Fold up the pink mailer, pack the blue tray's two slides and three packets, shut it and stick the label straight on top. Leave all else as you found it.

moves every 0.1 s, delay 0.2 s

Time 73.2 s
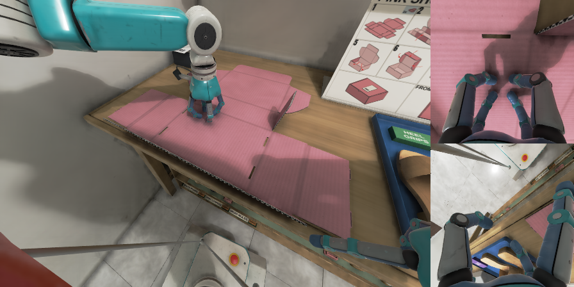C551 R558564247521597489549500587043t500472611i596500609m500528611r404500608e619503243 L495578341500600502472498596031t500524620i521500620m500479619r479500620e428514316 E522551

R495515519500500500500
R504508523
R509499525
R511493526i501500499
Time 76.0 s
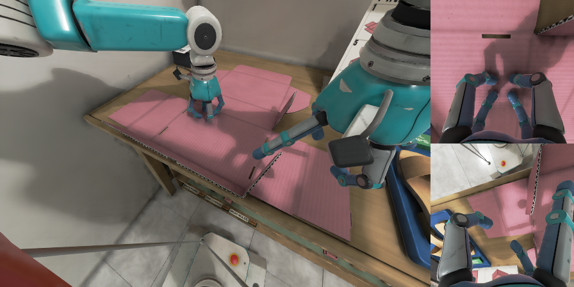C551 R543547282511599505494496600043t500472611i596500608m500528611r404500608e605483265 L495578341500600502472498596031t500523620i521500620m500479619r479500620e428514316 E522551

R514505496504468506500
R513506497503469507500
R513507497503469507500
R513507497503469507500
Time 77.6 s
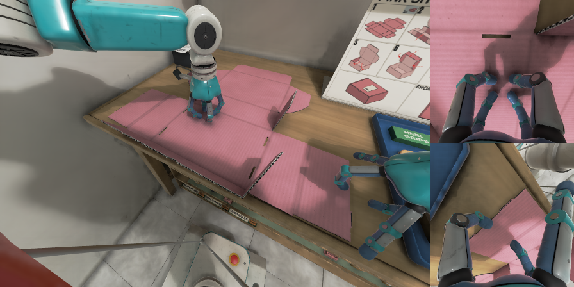C551 R568572276478597512416475548043t500472611i596500609m500528611r404500608e632486233 L495578341500600502472498596031t500523620i521500620m500479619r479500620e428513316 E522551

R500499502
hold
hold
hold
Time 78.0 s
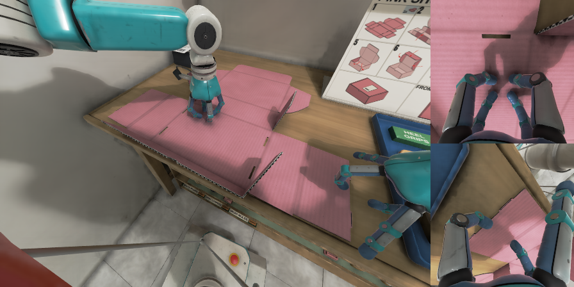C551 R568572276478597512416475548043t500472611i596500609m500528611r404500608e632486234 L495578341500600502472498596031t500523620i521500620m500479619r479500620e428513316 E522551

R501510502
R501519502
R500515501
hold
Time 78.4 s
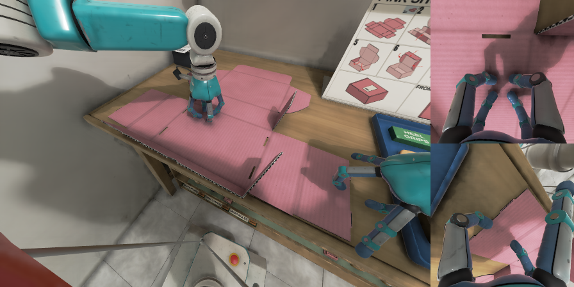C551 R568575277478597512416475548043t500472611i596500609m500528611r404500608e632487234 L495578341500600502472498596031t500523620i521500620m500479619r479500620e428513316 E522551

hold
hold
R501501501
R501503501
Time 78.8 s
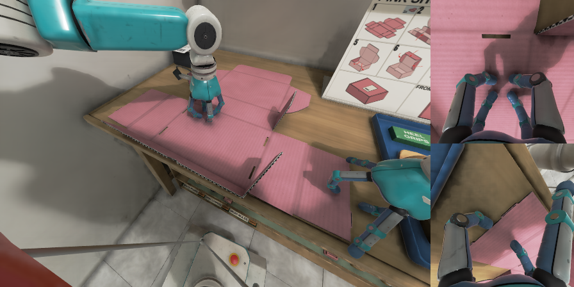C551 R568577277478597512416475548043t500472611i596500609m500528611r404500608e631490234 L495578341500600502472498596031t500523620i521500620m500479619r479500620e428513316 E522551

R500505501
R500506501
R500506501
R500505501
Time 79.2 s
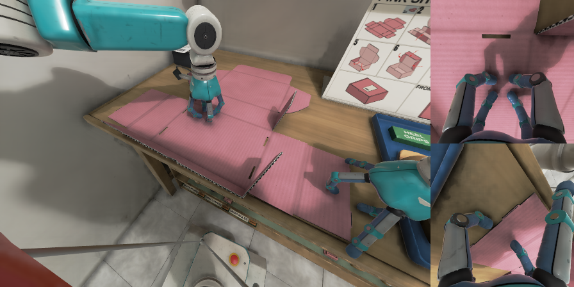C551 R568579277478597512416475548043t500472611i596500609m500528611r404500608e631491234 L495578341500600502472498596031t500523620i521500620m500479619r479500620e428513316 E522551

R500499501
hold
Rt500500501
hold
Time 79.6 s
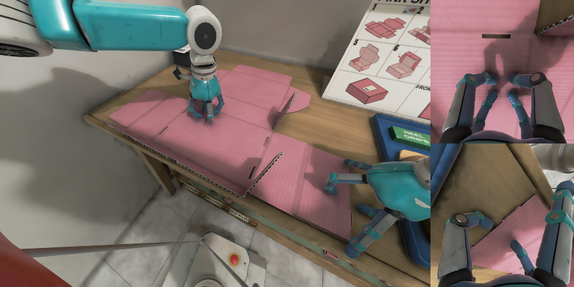C551 R568579277479597512415476548043t500472611i596500609m500528611r404500608e631491234 L495578341500600502472498596031t500523620i521500620m500479619r479500620e428513316 E522551

hold
hold
R499500502
R497500503
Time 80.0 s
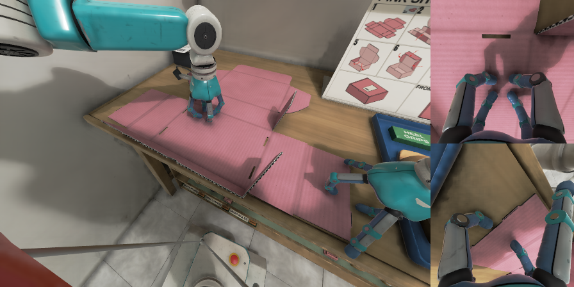C551 R568579277479597512416475548043t500472611i596500609m500528611r404500608e631491234 L495578341500600502472498596031t500523620i521500620m500479619r479500620e428513316 E522551

R496500504
R496500504
R496500504
R495500504
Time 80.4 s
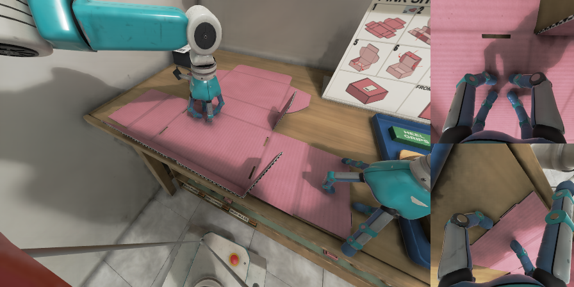C551 R567579277479597512416475548043t500472611i596500609m500528611r404500608e630492235 L495578341500600502472498596031t500523620i521500620m500479619r479500620e428513316 E522551

R495500504t500499500
R495500505
R495500504t500501500
Rt500503500
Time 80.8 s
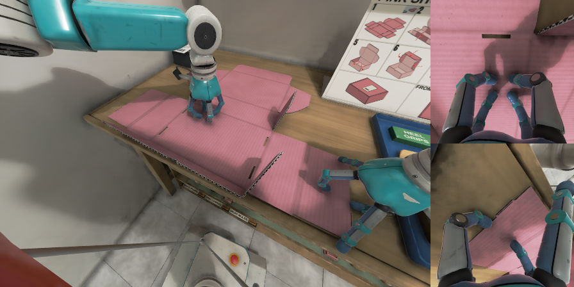C551 R565579278479597512416476548045t500469611i596500609m500528611r404500608e629492236 L495578341500600502472498596031t500524620i521500620m500479619r479500620e428514316 E522551

R497501503500499501500t500505500
hold
Rt500506500
hold
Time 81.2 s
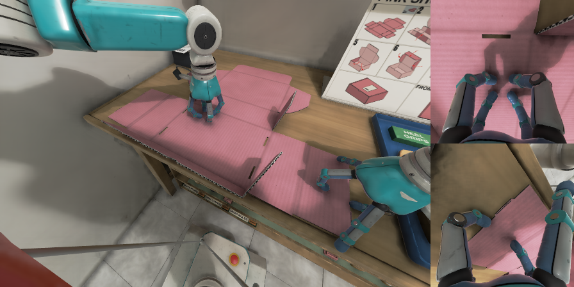C551 R565579278479597512415476548047t500468611i596500609m500528611r404500608e629492237 L495578342500600502472498596031t500524620i521500620m500479619r479500620e428514316 E522551

Rt500507499
R497500503t500507499
R498498503t500508499
R498495503
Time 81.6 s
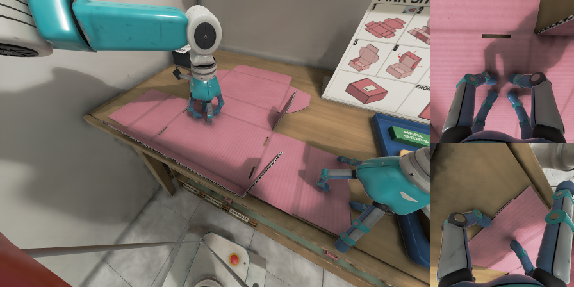C551 R565579278480597511415477548046t500469611i596500609m500528611r404500608e628492237 L495578342500600502472498596031t500524620i521500620m500479619r479500620e428514316 E522551

R496493503502499503500t500508498
R495492504503499504500
R495491504503499505500t500509497
R495489504503500506500t500509496
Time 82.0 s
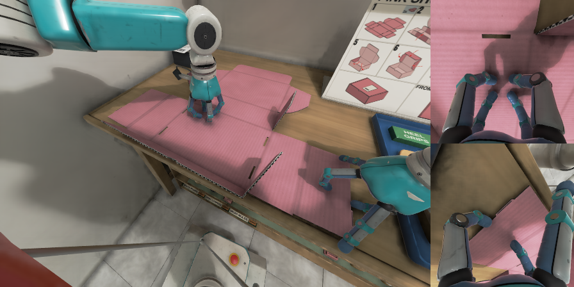C551 R565577278478597513416474547045t500469613i596500609m500528611r404500608e629492236 L495578341500600502472498596031t500524620i521500620m500479619r479500620e428513316 E522551

R495488505503500507500t500510495
R494487505504499508500
R493485505505499509500t500511495
R493484505505499509500t500511495
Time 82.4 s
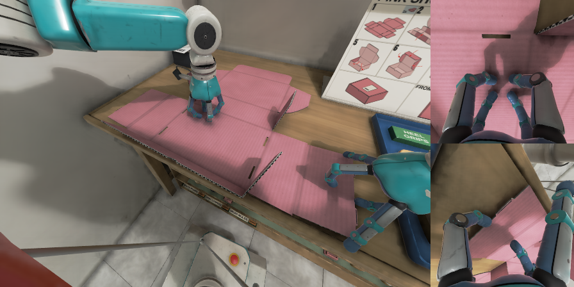C551 R565573278471594516418467546046t500469613i596500609m500528611r404500608e631490233 L495578342499600502472498596031t500524620i521500620m500479619r479500620e428514316 E522551

R492484506505499508500
R492484506505500508500
R491484506504500507500
R491485506502499505500t500504500
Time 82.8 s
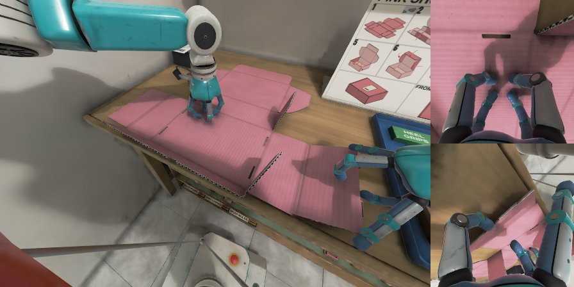C551 R563567279461590522422456544040t500475608i596500609m500528611r404500608e634487228 L495578342500600502472498596031t500524620i521500620m500479619r479500620e428514316 E522551

R491485507t500501501
R493488506t500496503
R497493503t500493503
hold
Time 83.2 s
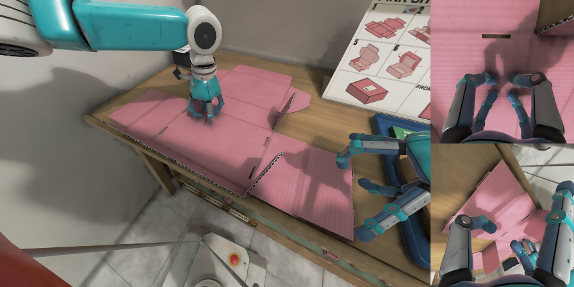C551 R560560281456587524424450542036t500479608i596500609m500528611r404500608e635484228 L495578341500600502472498596031t500523620i521500620m500479619r479500620e428513316 E522551

Rt500496501
hold
R504503499500500499500
R512509494498500496500
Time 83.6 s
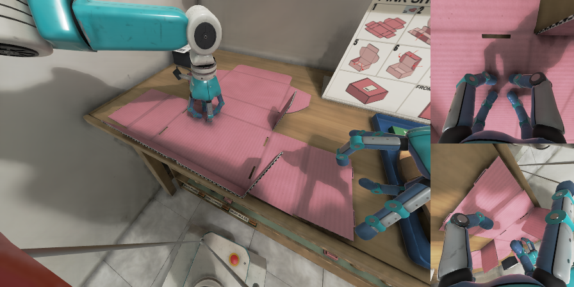C551 R559559281456587524424450542042t500472611i596500609m500528611r404500608e635484228 L495578341500600502472498596031t500523620i521500620m500479619r479500620e428513316 E522551

R517518492496500493500
R517528493494500489500
R512534494492500487500
R507534497492501487500
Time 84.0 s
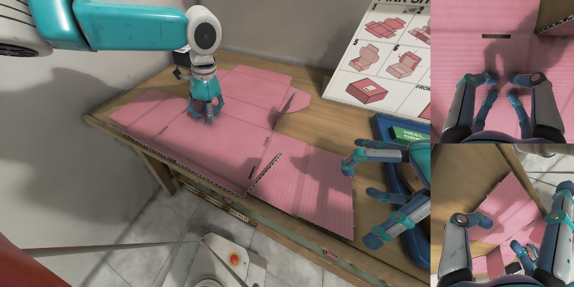C551 R565565279463591521421458543043t500472611i596500609m500528611r404500608e636484227 L495578341500600502472498596031t500524620i521500620m500479619r479500620e428514316 E522551

R504527499494500490500
R502513501497500495500
hold
hold
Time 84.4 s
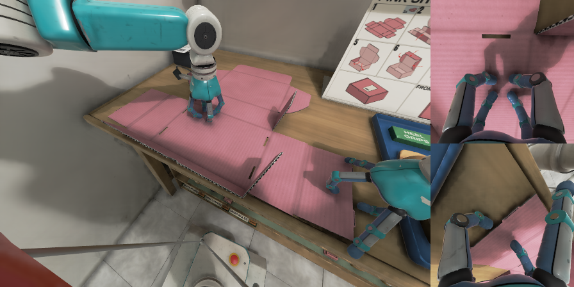C551 R568578277478597512415475547043t500472611i596500609m500528611r404500608e631491233 L495578341500600502472498596031t500523620i521500620m500479619r479500620e428513316 E522551

R496499503501500502500
R491499506502500503500
R489500507
R489499508
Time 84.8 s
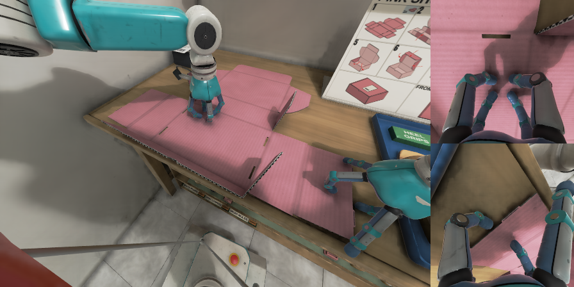C551 R567578277477597512416474547043t500472611i596500609m500528611r404500608e631492234 L495578341500600502472498596031t500523620i521500620m500479619r479500620e428513316 E522551

R490495507501500502500t500501500
R489489507502500503500
R486482510503500506500t500508498
R480476513505499509500t500511497
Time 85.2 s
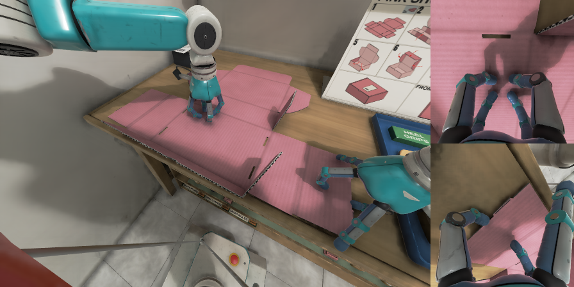C551 R564577279476596514416472547051t500464613i596500609m500528611r404500608e629493235 L495578341499600502472498596031t500524620i521500620m500479619r479500620e428513316 E522551

R474473516505499510500t500516496
R470473518504499508500t500521495e494494514 L500516495497501499500
R467475521503499504500t500523494 L500516494
R465476523502499502500t500524494 Lm500494503
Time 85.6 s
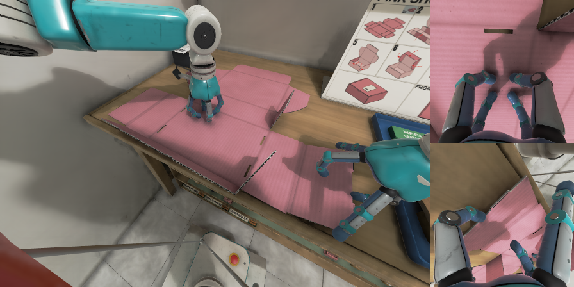C551 R558568282468593517419464546056t500458613i596500609m500528611r404500608e630490235 L494578342499600503472497596035t500527621i523500620m500478620r478500620e428513317 E522551

R466479522501499501500t500521496 Lt500495500i499500501m500499502r500500501
R474480517499499498500t500511499 Lt500491499i494500499m500504500r505500499
R478474514499499498500t500504501 Lt500490498i493500499m500506499r507500498
R476474515499499499500t500502501 Lm500505499r506500498
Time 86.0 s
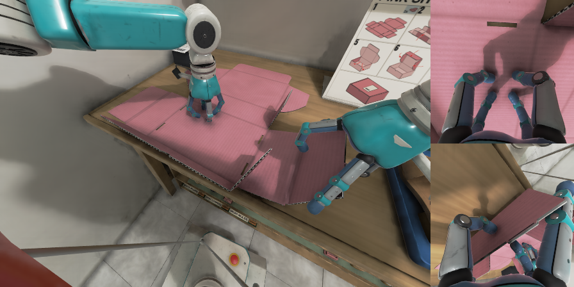C551 R546558289468593518419464546034t500481607i596500609m500528611r404500608e625487245 L495578342500600503472497596041t500531622i525500621m500477621r476500621e428513316 E522551

R474478516499499499500t500502500 L500516494t500492499i498500500m500502500r501500500
R473482516499499498500t500501500 Lt500495500i503500501m500497501r497500501
R471487516499499498500t500501500 Lt500497501i505500502m500495502r495500502
R472488515499498498500 L501516493t500498501i506500502m500493502r494500502
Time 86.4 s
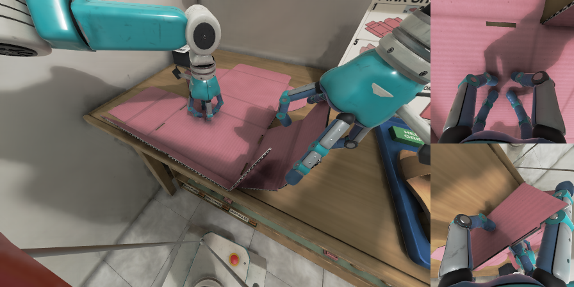C551 R536548295472595516418468547038t500476610i596500609m500528611r404500608e617483256 L494578342499600504472496596034t500529621i519500620m500481619r481500620e428513316 E522551

R486478508499498497500t500502500 Li507500503m500493503r493500502
R502466499498498497500 Lt500499502i508500503m500492503
R517464492498499496500i501500499 Lr493500503
R526474487498500495500t500499500e518476489 Lt500500502i508500503m500492503
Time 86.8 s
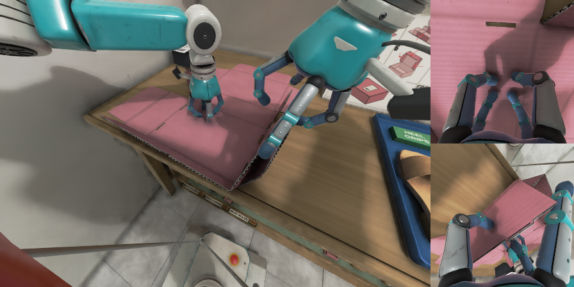C551 R528539299477596513416473547040t500475611i596500609m500528611r404500608e607479264 L495578342500600504472496596035t500529621i519500620m500480619r479500620e428513316 E522551

R533485483497500495500e523482483 Li508500503r494500502
R536494482497500495500t500497500e524488480
R524499488t500497500e516494486 Lm500493503
L500517493r494500502
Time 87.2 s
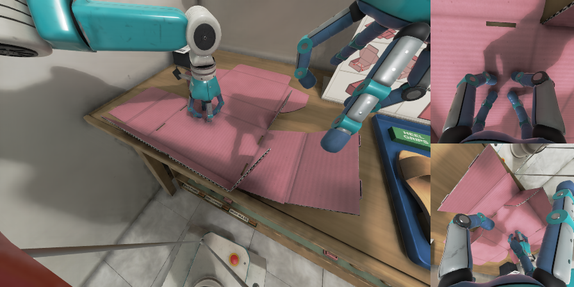C551 R540530292483598510414481548040t500474611i596500608m500528611r404500608e614469260 L495578342500600504472496596037t500529621i521500620m500479620r478500620e428514316 E522551

hold
R500499501 Lr495500502
Lt500499501i506500502m500494503r496500502
hold
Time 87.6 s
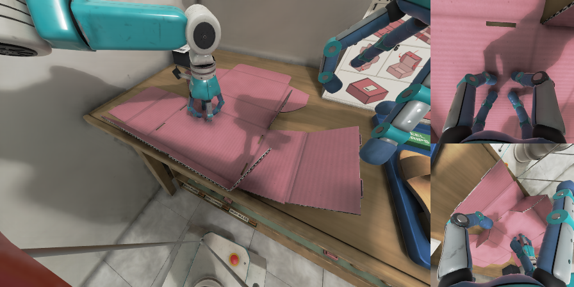C551 R544530290485598509414482548043t500472611i597500608m500528611r404500608e618467257 L495578342500600504472497596037t500529622i521500620m500479620r477500621e428513316 E522551

Rt500495505i497500503m500505505r503500503
Rt500482511i489500508m500519512r511500508
Rt500470513i481500513m500534513r519500513
Rt500464507i480500512m500538507r520500512
Rt500473501i485500508r515500508
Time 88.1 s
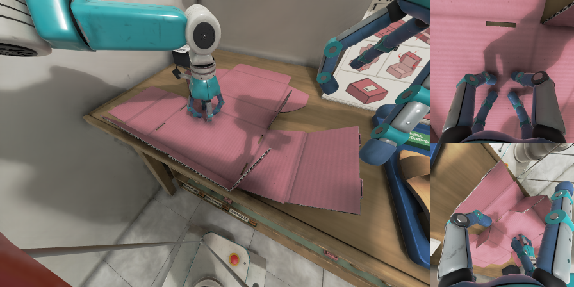C551 R544530290485598509414482548055t500466617i593500611m500534617r407500611e618467257 L495578342500600503472497596037t500529621i521500620m500479620r477500621e428513316 E522551

Rt500484498r508500504
hold
hold
R483504513499486497500t500505500i495500500m500496500r505500500 L497497496496502500500t500498501i504500502m500495502r497500501
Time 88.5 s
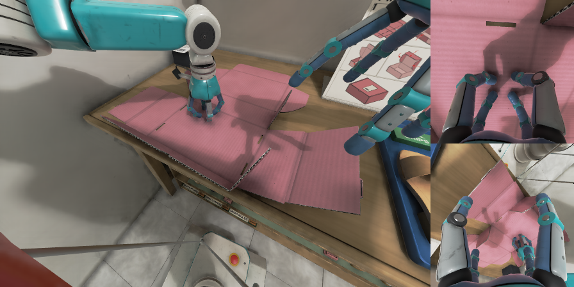C551 R544530290485598509414482548126t500429624i574500623m500571624r426500623e618467257 L495578342500600503472497596037t500529621i521500620m500479620r477500621e428513316 E522551

R466509524498472493500t500512500i488500500m500488500r512500500 L494477499495503500500m500496502r498500501
R458509528499467492500t500512500i489500500 L492458507m500498501
R458509525499466492500t500504501i495500501m500495501r505500501 L492451506498502499500t500502501i505500502m500495502r496500502
R462512522500467492500t500515502i476500502m500477502r524500502 L493453507i505500501m500495501
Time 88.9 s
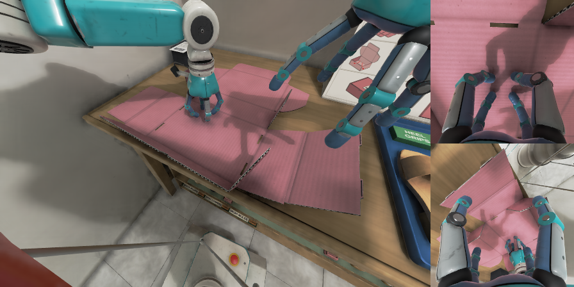C551 R537532294488599504405487530121t500433624i567500624m500567624r432500624e609468263 L493574341500600500474500597039t500528622i525500622m500475622r475500622e426511316 E522551

R465518522500469493500t500499499i499500499m500499499r502500499 L493458512498502500500r496500501
R469528519500481496500t500498498i502500498 L494470523498501501500
R474537515500493499500t500500499i498500499m500498499r502500499 L496482534498501502500
R482544511t500499500i505500499m500505499r495500499e472526502 L497492541497500502500
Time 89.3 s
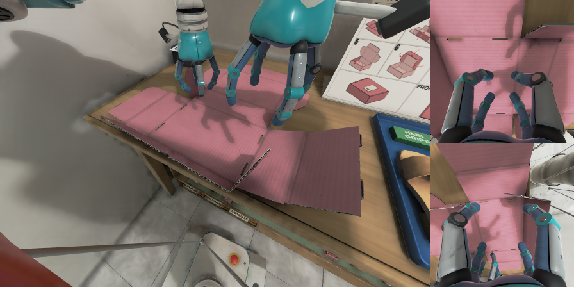C551 R521538305499600500402499482092t500445625i551500625m500551626r449500625e586471275 L490555345500600498476502597045t500529623i529500623m500471623r471500623e422503321 E522551

R487549507501500500500t500499500 L497496546497500501500
R493550503m500506499 L497499546498500501500
R497548500 L497499544498500502500
R500531499 L498498527
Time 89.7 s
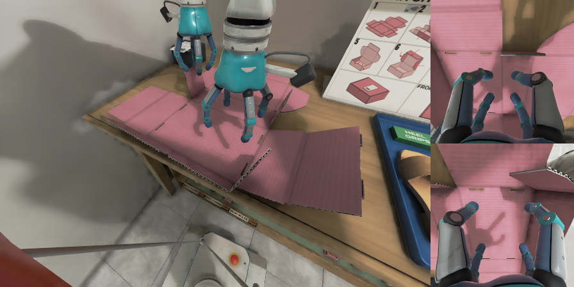C551 R512556310500600499403500476103t500441624i557500624m500557624r443500624e572482276 L488550362498600493477506597046t500529623i530500623m500470623r470500623e430496325 E522551

R500510499 L499498509
hold
hold
L500500499
